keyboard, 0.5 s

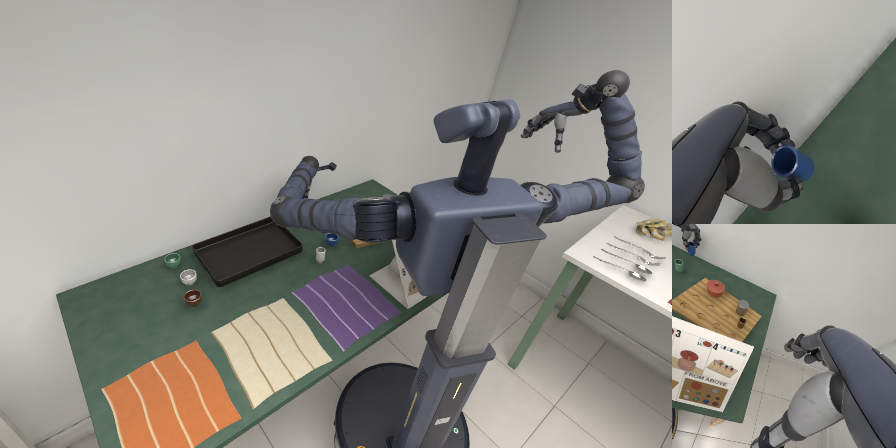R 659 438 1076, -11 99 -9, -47 3 88, 96, tips 15 -12 123, 21 106 124, 4 106 125, -13 107 122, -28 104 102. L -76 855 1352, 0 100 1, 36 1 -93, 27, tips 15 -25 125, 23 -68 125, 6 -66 125, -10 -41 57, -22 -42 51. Base. Camera 1760, 4 59 80, 100 -7 0

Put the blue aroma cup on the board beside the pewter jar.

L> d81 r61 s7 e15 x15 thumb 0 -2 -1 index 0 1 0 middle 0 1 0 ring 0 -2 -1
